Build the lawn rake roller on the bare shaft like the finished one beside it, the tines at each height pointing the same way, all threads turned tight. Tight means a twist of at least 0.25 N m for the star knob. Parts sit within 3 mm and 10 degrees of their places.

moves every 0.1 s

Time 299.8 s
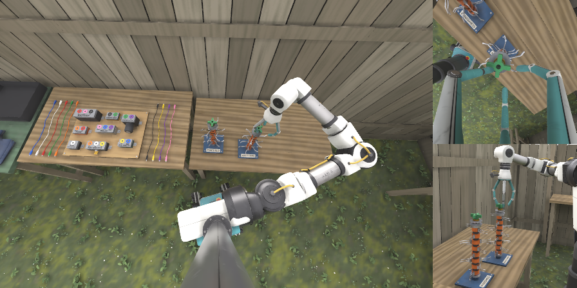C569 R567704351500600500596500527062t500464699i533519699m467520699e634650296

R485499525500496500500t500494501
R496499528500496500500t500495500
R509499525500496500500
R519499519500496500500
R525499509500496500500t500502500
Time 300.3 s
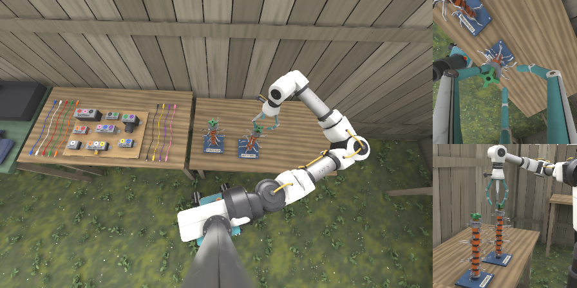C569 R567704359500600500595500532067t500456700i533519699m467520699e632651302

R527499498501497500500t500504500
R523499487501496500500t500506500
R517499477t500507500
R506500471500495499500t500505500
R494499470500495499500t500502500
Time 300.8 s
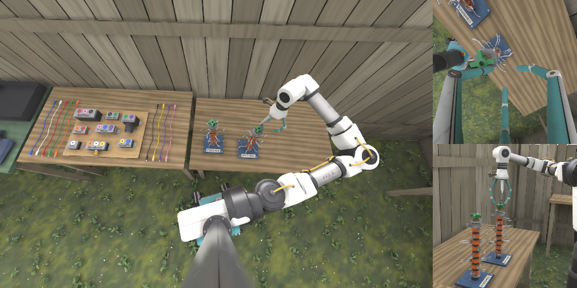C569 R575704355500600501593500536062t500465700i533519699m467520699e635650293

R482499476500495499500
R474499485500495500500t500498500
R470499497500496500500t500496500
R471499508500496500500t500494500
R477499519500496500500t500493500
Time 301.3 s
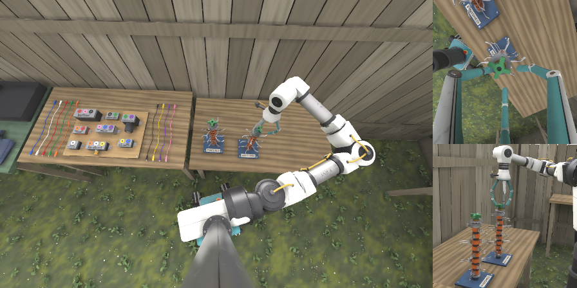C569 R566704352500600501591500542062t500464699i533519699m467520699e634650297

R486499526500496500500t500494500
R499499528500496500500t500496501
R510499525500496500500
R520499517500496500500
R526500508500496500500t500503500
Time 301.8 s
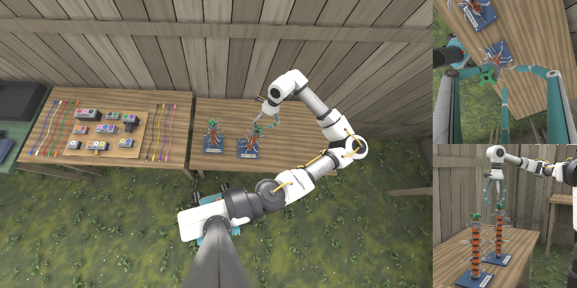C569 R568704362500600500588500548068t500456700i533519699m467520699e631652304

R526500496501497500500t500505499
R523499485501496500500t500507499
R514499475500496499500t500507499
R505499469500495499500t500504500
R492499471500495500500
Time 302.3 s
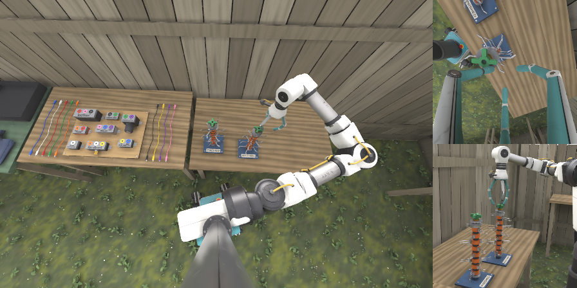C569 R574705356500600500586500552061t500466699i533519699m467520699e635650295

R481499477500495500500t500498500
R473499488500496500500t500496501
R470499499500496500500t500494501
R474499508500496500500t500493501
R481499512
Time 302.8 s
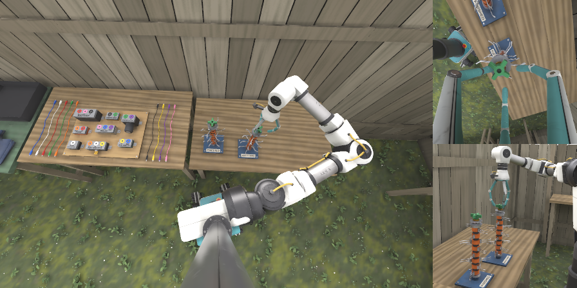C569 R566705353500600500583500556063t500463700i533519699m467520699e633651299

R489499510t500495500
hold
R497499502500500500500t500499500
hold
R499499499t500501500
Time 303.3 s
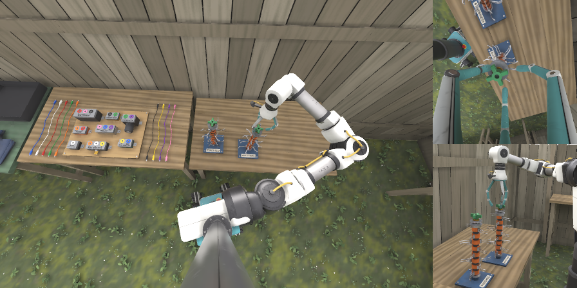C569 R563705356500600500582500558066t500459700i533519699m467520699e631652303

Rt500502500
Rt500503500
R499498498500498500500
R497498495500489500500t500503500
R496497493500480500500t500503500
R496497493500481500500
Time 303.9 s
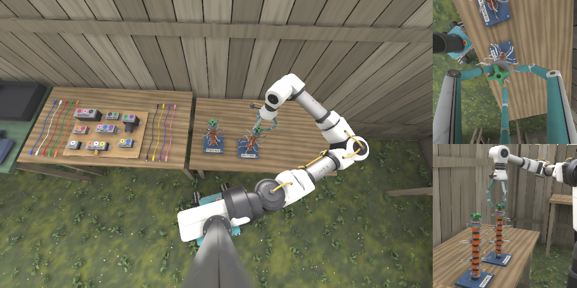C569 R563705355500600500574500567063t500462700i533519699m467520699e631652302

R497498494t500503500i498499501m502499501
Rt500508500i493496501m507496501
Rt500512500i490495500m510494500
Rt500513500i489494500m511493500
Rt500504499i495497499m505497499
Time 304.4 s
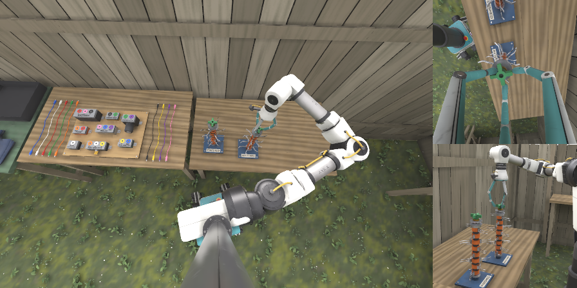C569 R563705354499600500569501572040t500474700i523513700m477513700e632652302

Rt500513496i484491495m516491495
Rt500525491i469482487m530482487
Rt500534486i460476480m540477480
R499498499501503500500t500533487m538477481
R500498498501520500500m537477482
R501497497500539500500t500531488i462475481
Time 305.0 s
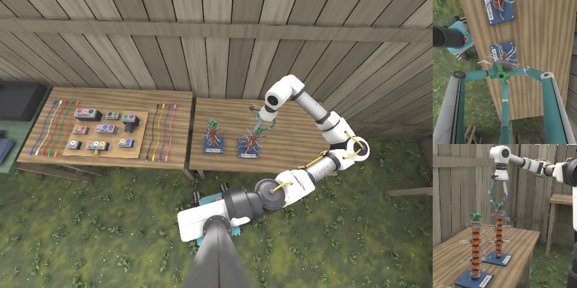C569 R563705354500600500572500569035t500476698i520513699m480513698e632652302

R501497496500555500500m536476482
R500497495500563500500
R499498495500566500500t500532489i459478481m533475483
R499498493500567500500i457483481m530470483
R498498493500567500500
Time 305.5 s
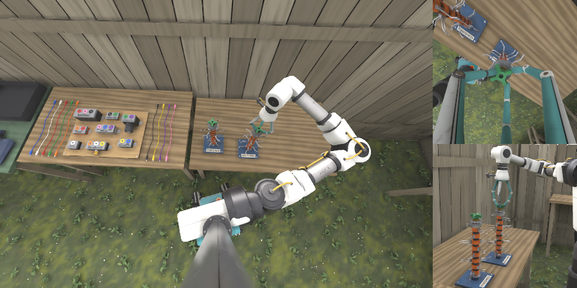C569 R563705352500600500600500496035t500476698i523509699m484516698e632652300

R498498494500564500500m529468482
R498498495500547500500
Ri456484480m528466483
Ri455486480m526465483
Ri453488480m524464483
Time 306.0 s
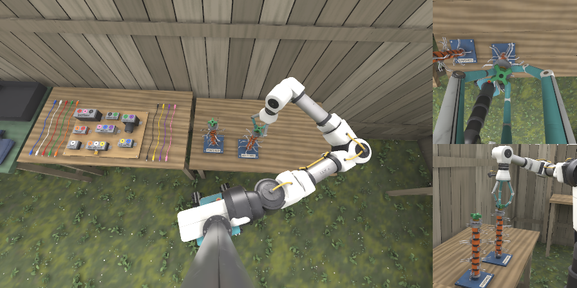C569 R563705351500600501582500443035t500476698i525508698m486517698e633652300

hold
Rt501531489i452488480m523462483
Rt501524493i466486487m522475488
Rt500508498i487497497m507490497
Rt500499500i501500500m499500500
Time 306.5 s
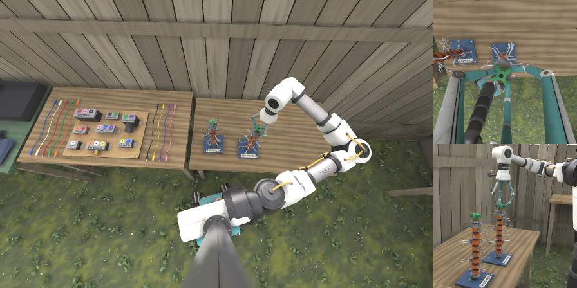C569 R563705351500600500582500443036t500475698i525508699m486517698e633652300

R499498500t500499500i500501500m498500500
R499498500500502500500t500498500i500501500m498500500
Rt500498500i500502500m498500500
Rt500494500i503504500m492502500
Rt500486501i508510500m483504501
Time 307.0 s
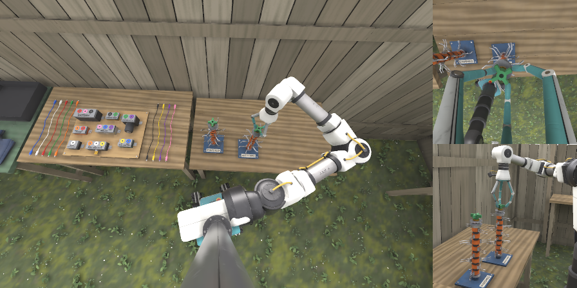C569 R563705351500600500581500441044t500471698i528510699m482519698e633652300

Rt500485501i507509500m484502501
Rt500490501i504506500m490500501
R499497498t500498500i501503500
R500489498t500496500i505504500m494503500
R503478498t500491500i510507500m490506500
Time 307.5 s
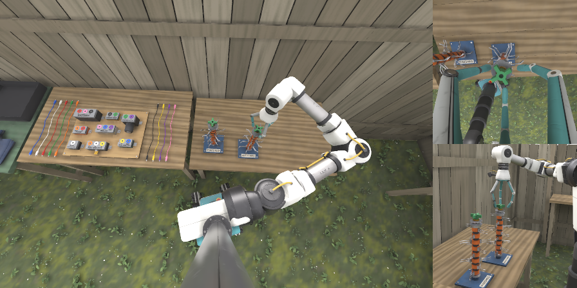C569 R563704351500600500581500441069t500457699i535519699m466520699e633652300

R511465496t500492500
R521457493m494503500
R534457489
R544462486
R552471484
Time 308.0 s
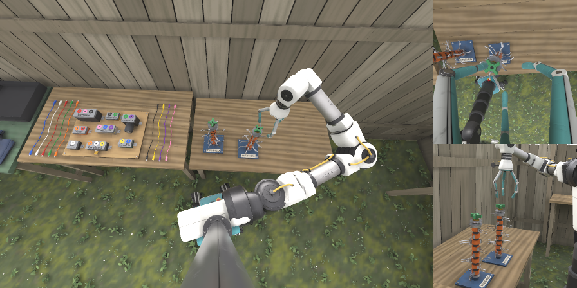C569 R572690348500600501581501441090t500449699i544526699m456526699e635649294

R557479483
R559487483e516493445
R559492483e513497446
R551496485e509498454
R540499488e506496462
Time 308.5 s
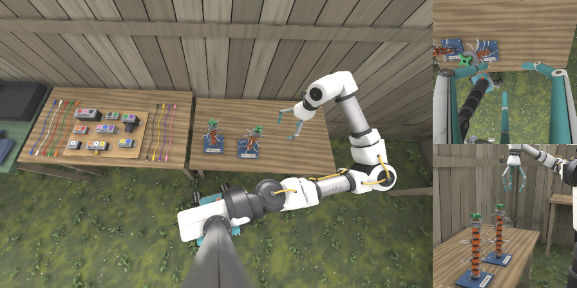C569 R595685343499600500581501441090t500449699i544526699m456526699e641646275

R525500492e503495475
R512499495
hold
hold
hold
